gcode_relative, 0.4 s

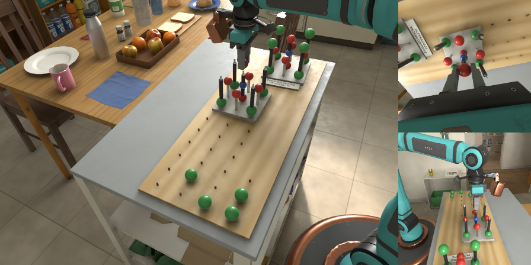R 593 -282 179, 0 0 -100, 0 100 0, 28. Camera 288 502 689, 39 -61 -69, -88 -47 -7

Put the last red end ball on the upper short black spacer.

G91 G1 X0.0 Y-0.8 Z-1.6 A0.0 B0.0 C0.0 S18.0
